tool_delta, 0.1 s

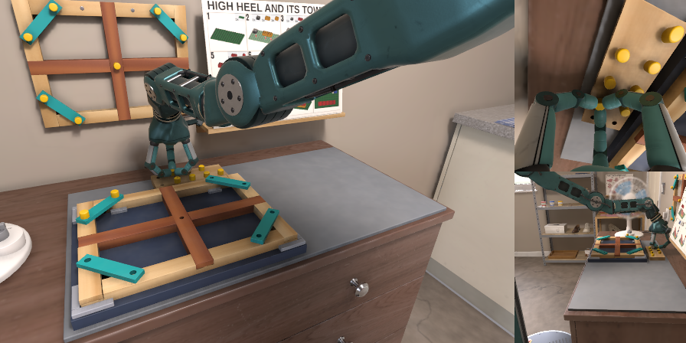R -194 358 701, 0 100 0, 29 0 -96, 10, tips 0 -13 135, 11 6 136, -11 7 135. Base. Camera 386, 1 44 90, 100 -3 0

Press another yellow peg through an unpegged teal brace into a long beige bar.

R500500500500500500497t500518485i475486474m525486475 B500500500
